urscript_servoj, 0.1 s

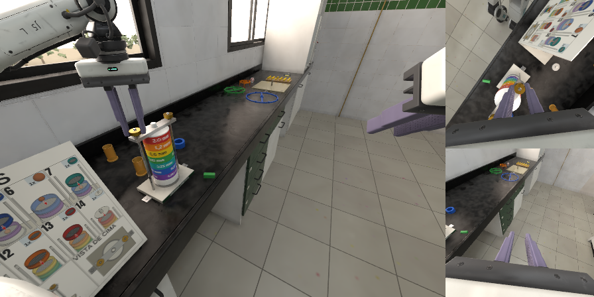R joints 128 41 -93 117 -98 77 68, 510 -103 1227, 73 16 -67, 21 -98 0, 30. L joints 133 66 -109 90 -73 110 -114, 422 424 1144, 0 0 -100, -68 73 0, 29. Torso joints 377. Base. Head 25 34. Camera 150 38 1364, 75 35 -57, 43 -90 0
servoj([2.2420, 0.7191, -1.6172, 2.0493, -1.7065, 1.3393, 1.1925]) # right
rq_move(195) # right
servoj([2.3199, 1.1572, -1.9086, 1.5629, -1.2766, 1.9280, -1.9870]) # left
rq_move(198) # left
set_torso([0.377])
set_base([0.000, 0.000, 0.0000])
set_head([0.4410, 0.6007])

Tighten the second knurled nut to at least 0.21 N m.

servoj([2.2434, 0.7197, -1.6165, 2.0504, -1.7055, 1.3402, 1.1929]) # right
servoj([2.3237, 1.1596, -1.9062, 1.5678, -1.2758, 1.9320, -2.4547]) # left
rq_move(210) # left
set_base([0.000, 0.000, 0.0003])
set_head([0.4388, 0.6004])
